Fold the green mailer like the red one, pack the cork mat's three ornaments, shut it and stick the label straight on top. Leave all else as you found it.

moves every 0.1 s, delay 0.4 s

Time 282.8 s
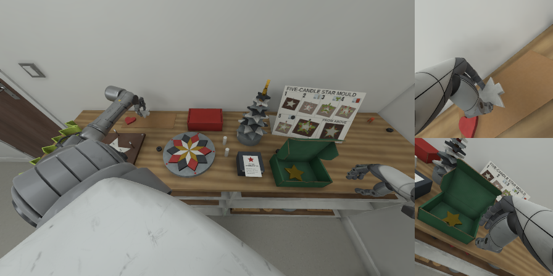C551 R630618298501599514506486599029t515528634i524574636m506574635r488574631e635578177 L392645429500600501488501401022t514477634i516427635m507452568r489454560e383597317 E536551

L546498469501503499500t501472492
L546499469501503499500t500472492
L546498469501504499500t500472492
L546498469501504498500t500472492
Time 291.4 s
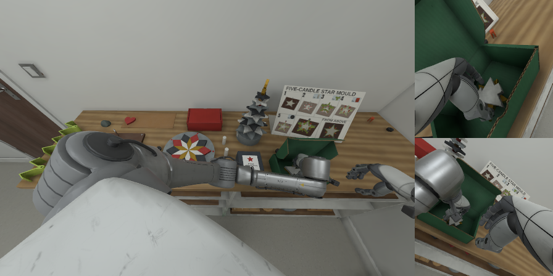C551 R629617298501599514506486599029t515528634i524574636m506574635r488574631e634578178 L611660330500600499448499415042t512489634i516409635m507453580r489456571e509615307 E536551

L498475497502500499500t499506500i500494500e502490517
L498475496502500499500t499503500i500498500e503489518
L497474494502500498500t499505500i500496500e502488518
L496472490503500497500t499502500e501488517
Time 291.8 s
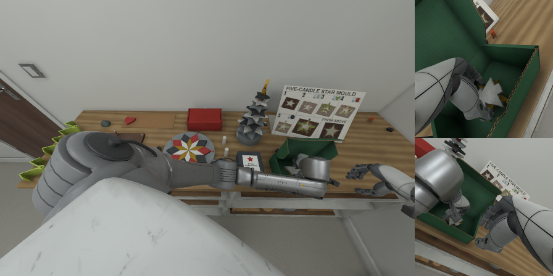C551 R629618298501599514506486599029t515528634i524574636m506574635r488574631e634578178 L611659330500600500448500415043t512490634i516409635m507453580r489456571e508615307 E536551

L491471478507500496500t499505500i500495500e499490516
L483473466510500495500t499507500i500493500e496499508
L470481465509500495500i500493500e487510502
L460488470506500496500e478517500
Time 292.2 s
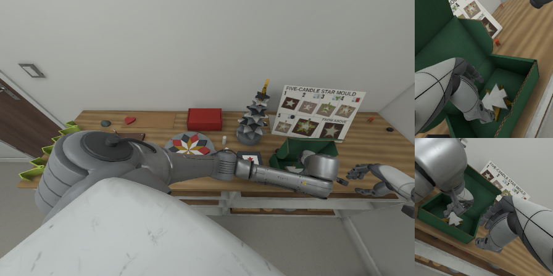C551 R629617298501599514506486599029t515528634i524574636m506574635r488574631e634578178 L611649328502600504448505415050t511495634i516404635m507453580r489456571e508611315 E536551

L452494478504500498500e472519501
L448497485e469518503
L447498493501498500500e466516505
L447499500500497500500e464518501
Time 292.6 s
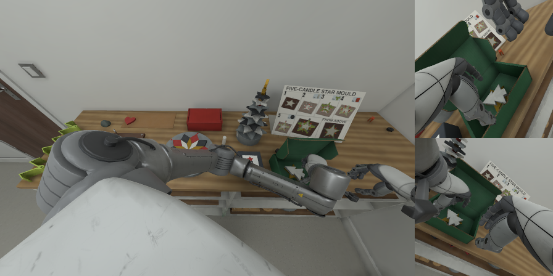C551 R629618298501599514506486599029t515528634i524574636m506574635r488574631e634578178 L606639319509599515449517416060t510501634i516397635m507453580r489456571e504612319 E536551

L449499511500494501500e462516501
L451498521499492501500e463511505
L454498527499491500500e463506509
L456499531499491500500e464504511
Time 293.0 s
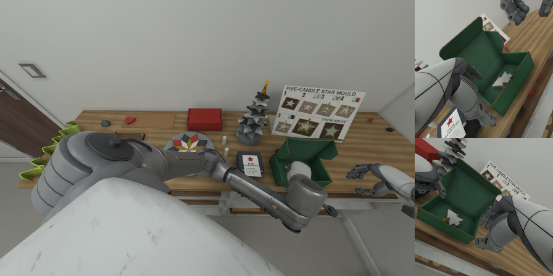C551 R629617298501599514506486599029t515528634i524574636m506574635r488574631e634578178 L583636311513597520450524417064t510503634i516394635m507453580r489456571e491619321 E536551

L456499533499490501500e464502510
L456498533499490501500e463501509
L457498532499490500500e462499509
L457498532499490500500e462497508
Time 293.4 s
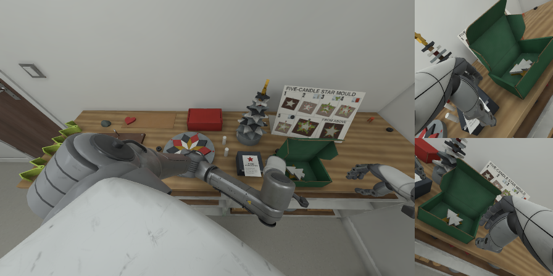C551 R629618298501599514506486599029t515528634i524574636m506574635r488574631e634578178 L563635318512597520459523412064t510503634i516394635m507453580r489456571e474625323 E536551

L457498532499490500500e462496507
L457498532499490500500e461495506
L457498532499490500500e461493505
L457498532499491500500e461491504
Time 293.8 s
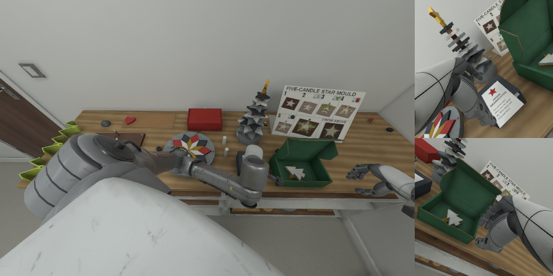C551 R629618298501599514506486599029t515528634i524574636m506574635r488574631e634578178 L545635332509598519471521407063t510503634i516394635m507453580r489456571e458625327 E536551

L457497532499491500500e461490503
L457498532499490500500e462489501
L456498531499490500500e463488500
L456498530499490500500e463487498
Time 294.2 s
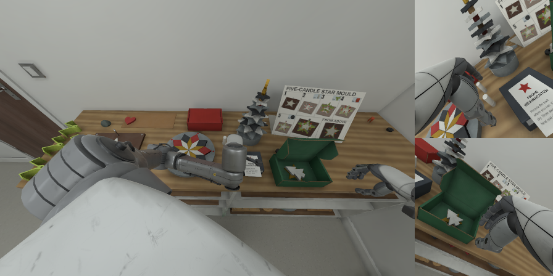C551 R630618298501599514506486599029t515528634i524574636m506574635r488574631e634578178 L527634346507598518485519403063t510503634i516394635m507453580r489456571e440623330 E536551

L455498528499490500500e464487496
L454499526499490500500e464486494
L452499523499489500500e464486492
L452499522499489500500e466485491
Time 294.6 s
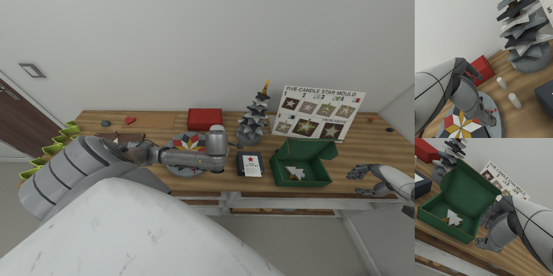C551 R630618298501599514506486599029t515528634i524574636m506574635r488574631e634578178 L509633359505599516499516401063t510503634i516394635m507453580r489456571e423618330 E536551

L452500521499489500500e467485490
L452500521499489500500e469484489
L452500521499489500500e471484488
L452500522499489500500e473484488
